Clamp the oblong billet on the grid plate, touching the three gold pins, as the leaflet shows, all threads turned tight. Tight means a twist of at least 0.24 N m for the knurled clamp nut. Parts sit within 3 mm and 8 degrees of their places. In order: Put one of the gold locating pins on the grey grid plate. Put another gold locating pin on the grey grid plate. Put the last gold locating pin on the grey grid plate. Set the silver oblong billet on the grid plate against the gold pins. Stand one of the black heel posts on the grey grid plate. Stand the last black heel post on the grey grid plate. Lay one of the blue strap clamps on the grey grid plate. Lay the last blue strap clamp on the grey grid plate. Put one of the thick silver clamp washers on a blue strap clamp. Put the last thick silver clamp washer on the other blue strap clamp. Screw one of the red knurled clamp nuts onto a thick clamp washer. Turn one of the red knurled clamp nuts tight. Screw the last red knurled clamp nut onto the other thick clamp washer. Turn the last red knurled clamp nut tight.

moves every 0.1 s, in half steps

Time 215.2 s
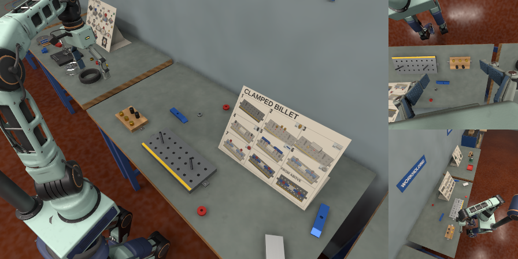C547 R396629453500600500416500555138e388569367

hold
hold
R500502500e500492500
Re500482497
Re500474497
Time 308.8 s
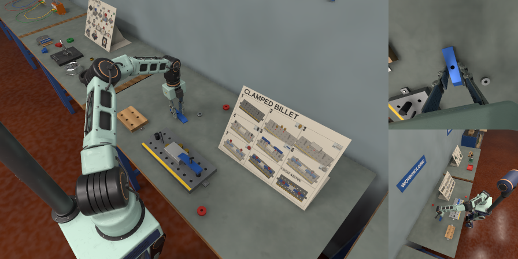C547 R465713483500600500578500563028e422609415

hold
hold
R499484498
R499468496
R496448483
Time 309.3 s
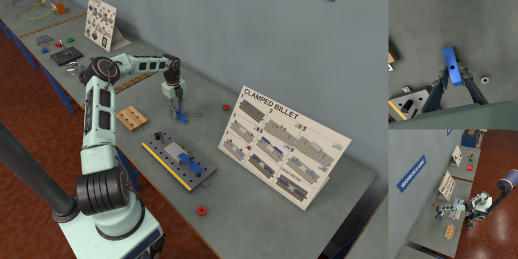C547 R465710483500600500578500563028e422607414

R492436464
R485434444500498500500
R480440428500496500500e460428450
R477450420500496500500
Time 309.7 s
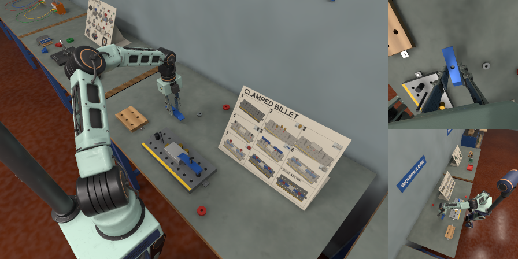C547 R463698474500600501577500564028e415592406

R477454416497496500500
R477458413497496500500
R476460411497496500500
R476464411498496501500
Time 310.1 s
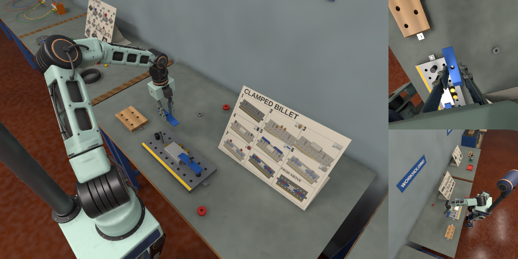C547 R458689455500600501575499566028e409577392

R476470411498496501500
R478480417497496500500e485456437
R482492430497496500500e487470450
R489508454
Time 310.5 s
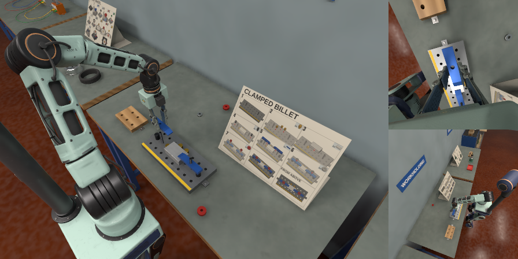C547 R452684435500600501573500568028e406567377

R495518476
R497514492
hold
hold
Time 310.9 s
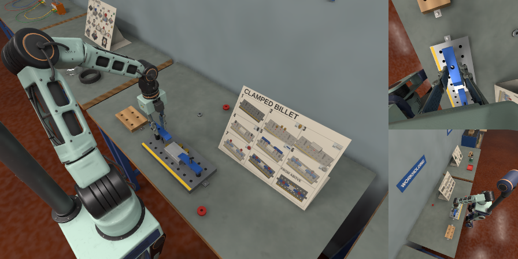C547 R451687432500600500573500569028e406567377

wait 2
R502500499
R502502499
R502504499501500502500
R502504499
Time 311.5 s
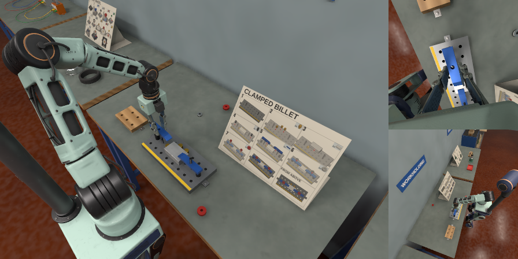C547 R452688432499600500573500569028e406567377

R502504499
R498504501
R498506501
R500508500
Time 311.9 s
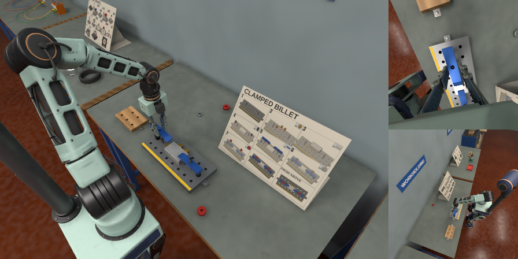C547 R452689432499600500573500569028e406567378

R500510500
R500510500
R500508500
R500508500
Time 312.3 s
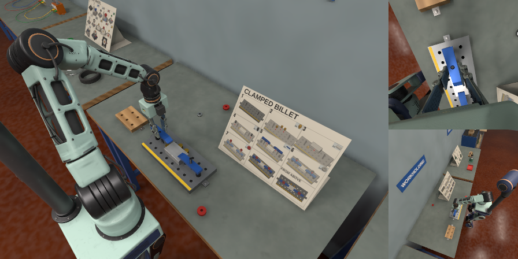C547 R452692432499600500573500569028e407568380

R499508498
R499510498
R500510500
R503508500
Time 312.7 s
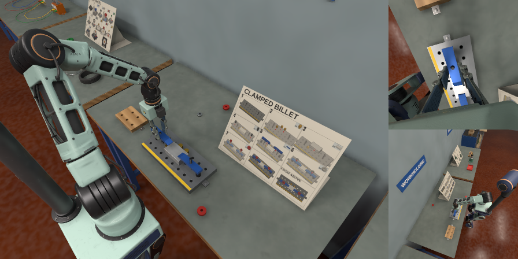C547 R451694432499600500573501569028e407569381

R500508500
R499510498
R500510500
R500508500
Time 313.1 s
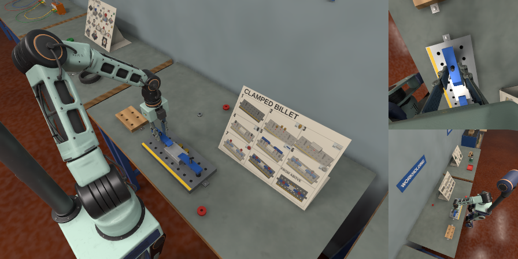C547 R452697432499600500573500569028e407570383

R500508500
R500508500
R500510500
R500508500
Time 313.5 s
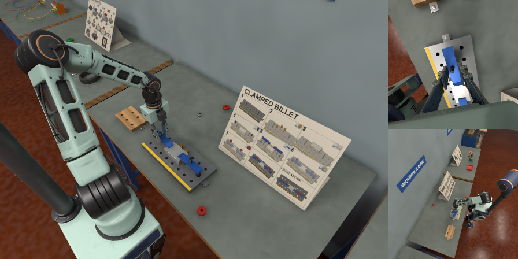C547 R452699432499600500573500569028e407572384

hold
hold
R500498500500500500500
hold
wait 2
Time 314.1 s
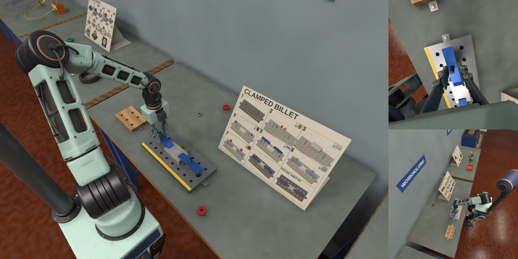C547 R452700432499600500573500569028e407572385

R500500500500500500514
hold
hold
hold
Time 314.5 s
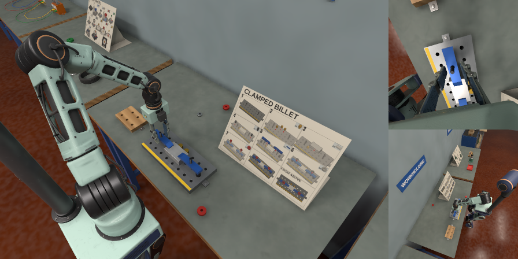C547 R452700432499600500573500569042e407572385

hold
hold
R500476500
R500450500500498500500
R502430503500486500500
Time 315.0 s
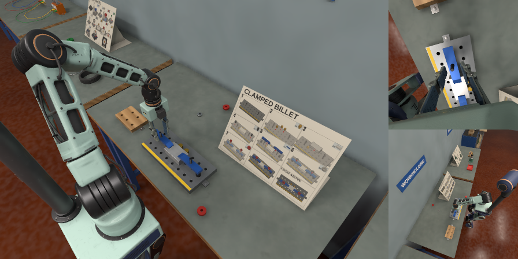C547 R452694432499600500572500569042e407569381

R508428511500472500500
R531450540500456500500
R556480568500442500500
R567508583500436500500e547538572
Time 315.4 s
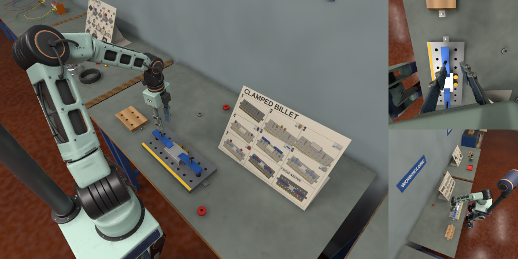C547 R458684440499600501548500588042e413567381

R568524584500436500500
R563532581500438500500
R563536581503436500500
R564538582503436500500
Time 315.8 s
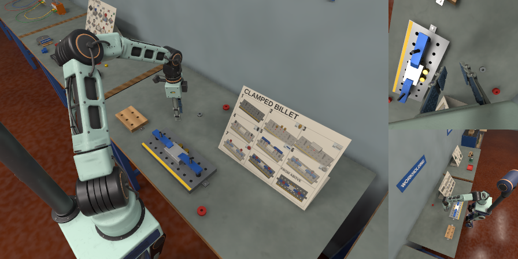C547 R470688456499600499507501600042e426578398

R565540581503436500500
R563544581503436500500
R560546577504436499500e565576547
R550548567504442499500e557574538
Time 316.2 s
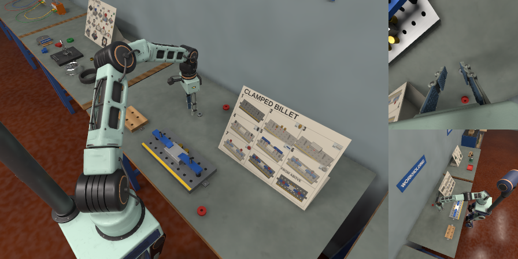C547 R486698475499600499455500589042e441594409

R540550555503450500500e553570529
R527546535503464500500e536552519
R513538518504480499500
R503522508504490499500
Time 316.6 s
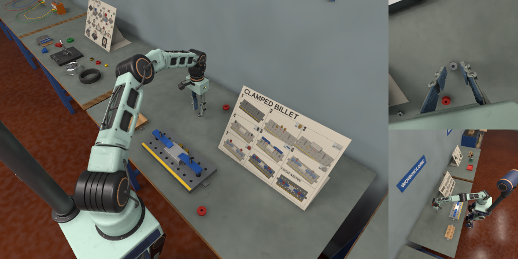C547 R492708483499600500432500573042e449606414

hold
R501500502
hold
hold
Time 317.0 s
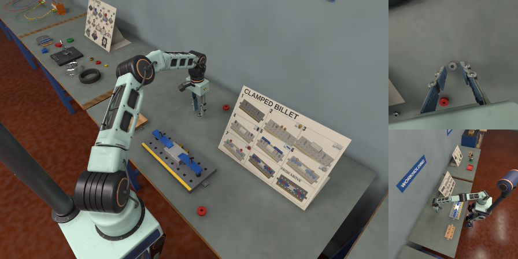C547 R492709484499600501431499572042e450607414

R499504498
R500508497
R500512497
R500512497
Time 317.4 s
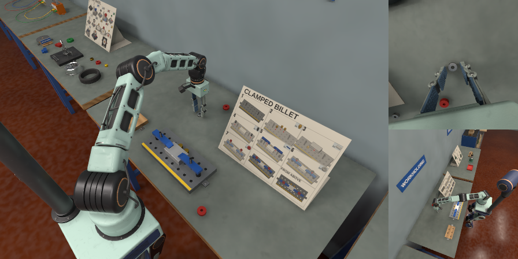C547 R492711483499600501431499572042e449607414

R499512498
R500512500
hold
hold
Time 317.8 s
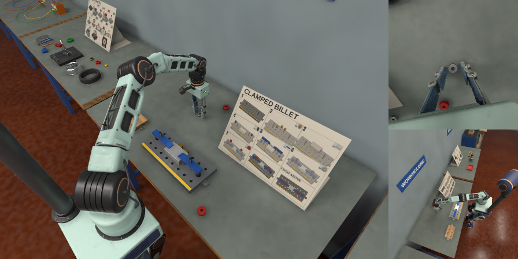C547 R492712483499600501431499572042e450608415

R500500500500502500460
R500500500499502498460
R500500500499500498461
hold
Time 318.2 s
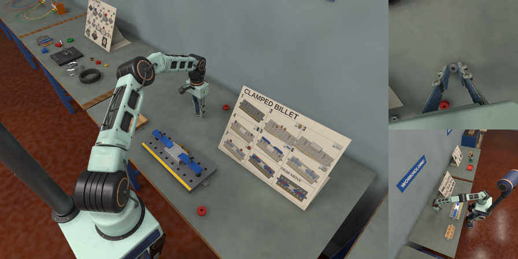C547 R492712483500600500431500573026e449608415

hold
hold
hold
hold
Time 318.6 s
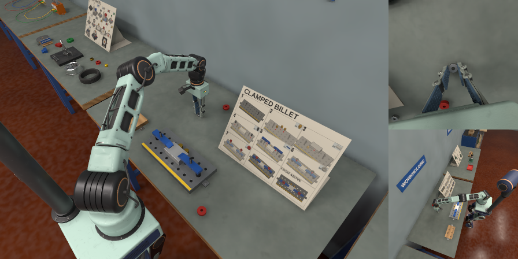C547 R492712483500600500431500573025e449608415

R498486497
R494470492500498500500
R482458478500486500500
R466456463500472500500
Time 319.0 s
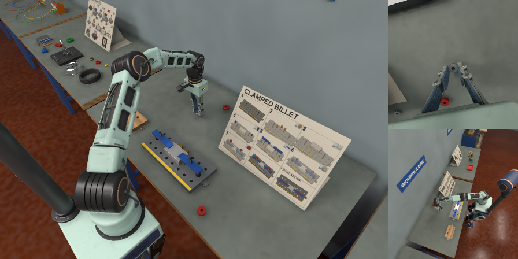C547 R490706480500600501426499567025e447602413

R453454448500456500500
R447456437498444501500
R444458432498436501500
R442462433497436500500
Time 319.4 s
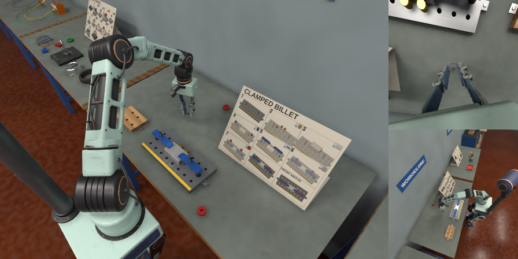C547 R478697466500600502405499531025e441583402

R442462433497436500500
R441464431498436501500e479438439
R441464431498436501500
R441464431497436500500
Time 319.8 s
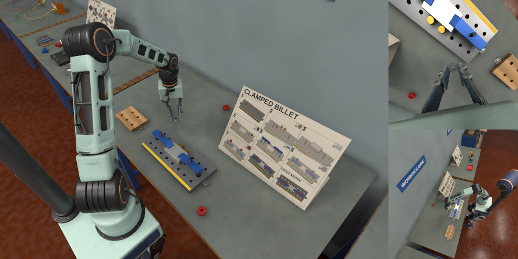C547 R465689451500600501401500483025e436569388

R444468432497438500500
R442474433498438501500
R446482435498442501500
R454492447498452501500
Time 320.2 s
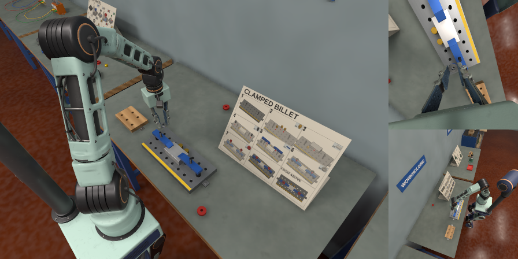C547 R453684437499600501419500442025e435559373

R470510465498466501500
R484520482500478500500
R494516492
R499506498500498500500
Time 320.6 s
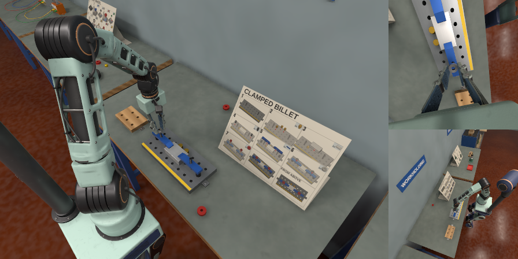C547 R450687433499600501427500431025e435557370

hold
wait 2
R502502499
R502504499
R500508500
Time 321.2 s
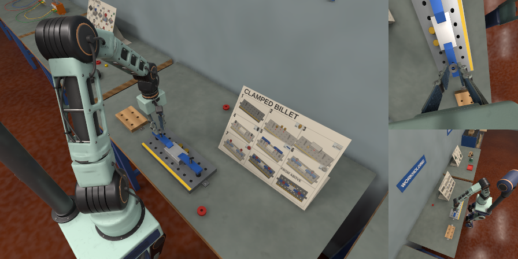C547 R451687433499600501427500431025e435557371

R500508500
R500506500
R500506500
R500510500
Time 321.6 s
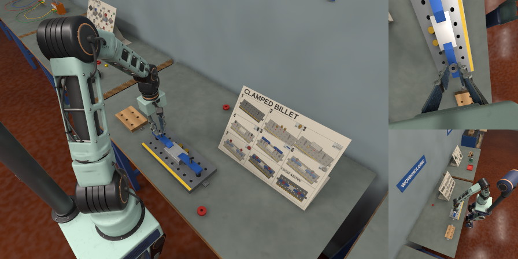C547 R451689433499600501427500431025e435558372

R500512500
R500512500
R500510500
R500510500
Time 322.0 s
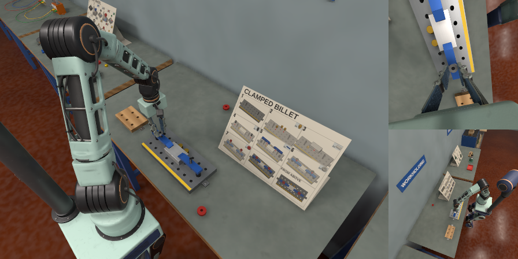C547 R450691433499600501427500431025e435559374

R500512500
R500512500
R500510500
R500510500
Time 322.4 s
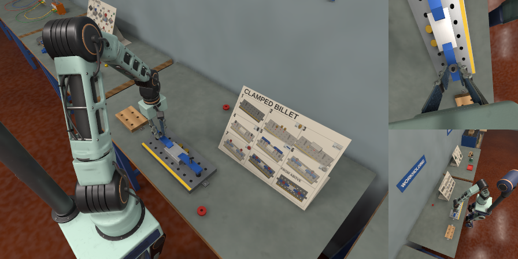C547 R451694433499600501427500431025e435560375

R500512500
R500510500
R500506500
hold
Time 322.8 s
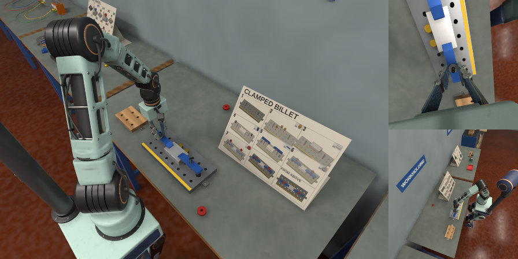C547 R451696433499600501427500431025e435560376

hold
R500500500
hold
hold
hold
R500500500500500500515
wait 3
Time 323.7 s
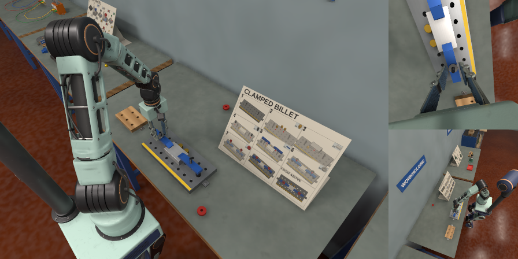C547 R451696433499600501427500431041e435560376

hold
hold
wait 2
R500482500
R500462500
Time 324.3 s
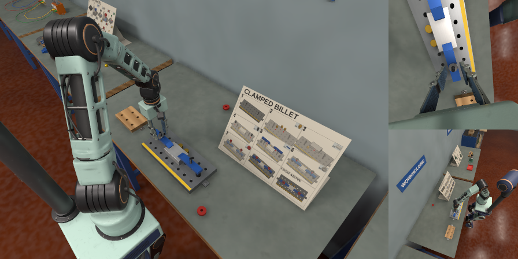C547 R451693433499600501427500431041e435560375

R500454500
R500454500
R500456500
R500458500
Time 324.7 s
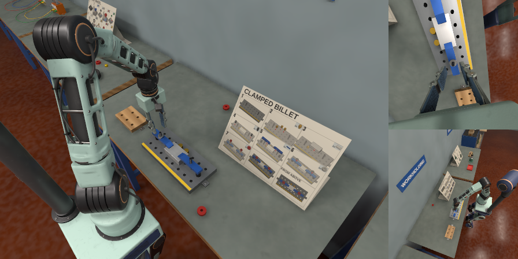C547 R451683433499600501427500431041e435556369

R500474500
hold
hold
hold
hold
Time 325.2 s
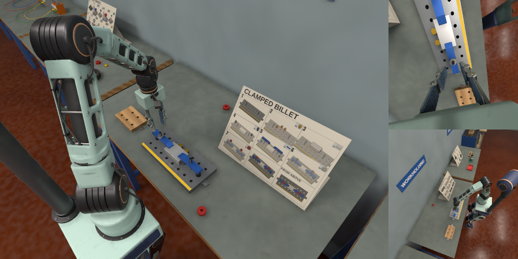C547 R451681433499600501427500431041e435555367

B501503500
B503509500
B506516500
B508522500
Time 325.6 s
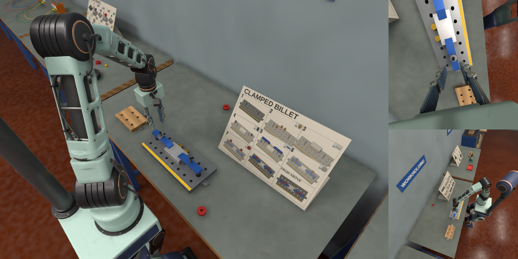C547 R449681438499600501427500431041e434555370

B510527500
B511530500
B512533500
B513534500
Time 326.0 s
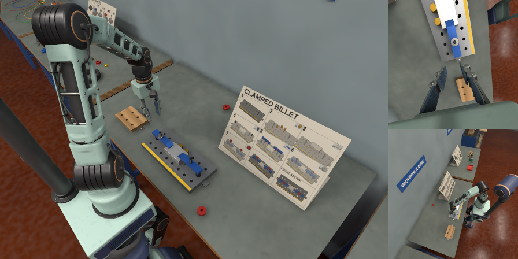C547 R443681451499600501427500431041e428555383

B513534500
B512533500
B511531499
B510527499
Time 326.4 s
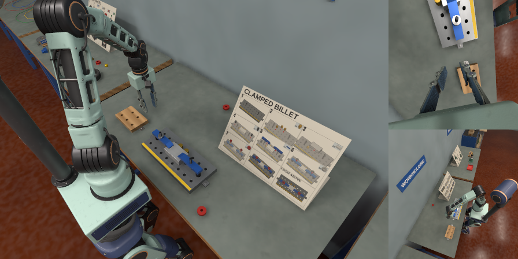C547 R437681465499600501427500432041e422555397

B508522500
B506517500
B504510500
hold
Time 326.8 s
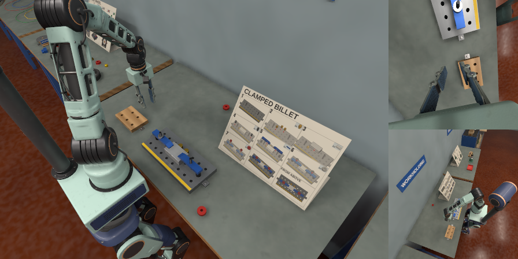C547 R434681471500600501427500432041e419555404

hold
hold
hold
hold
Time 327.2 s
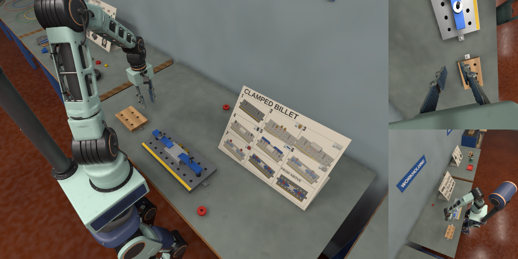C547 R435681471499600501427500432041e419555404

R515502504500496500503
R533504511500492500500
R556508519500490500500
R572510525500488500500
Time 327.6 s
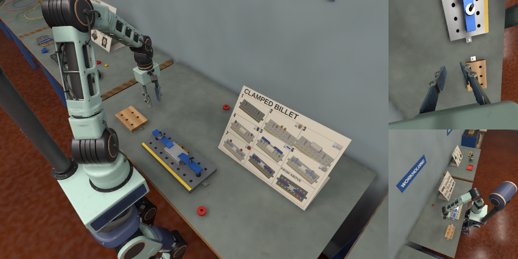C547 R443682474499600501431500427044e422557407

R591512531500484500500
R599514535500484500500
R604514536500484500500
R603514537502484499500
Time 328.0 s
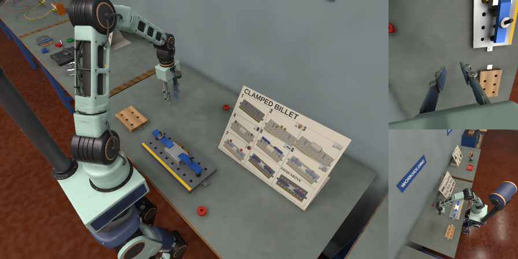C547 R465685481499600500441499419044e431563417

R604514536502486499500
R602514536502486499500e548542540
R604514536502484499500
R602514536500484497500
